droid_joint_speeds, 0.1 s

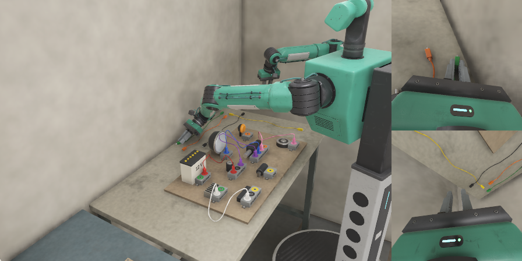R joints 86 35 -86 106 -108 93 -88, 603 -135 1062, 25 -9 -96, 36 93 0, 22. L joints 80 18 -123 54 59 -89 -46, 736 370 865, 8 81 -57, 99 -10 0, 11. Torso joints 712. Base. Camera -612 1212 1740, 73 -51 -46, -60 -80 -6

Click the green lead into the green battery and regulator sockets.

[0.00, 0.00, 0.00, 0.00, 0.00, 0.00, 0.00, 0.80, 0.00, 0.00, 0.00, 0.00, 0.00, 0.00, 0.00, 1.00, 0.000, 0.000, 0.000, 0.00]
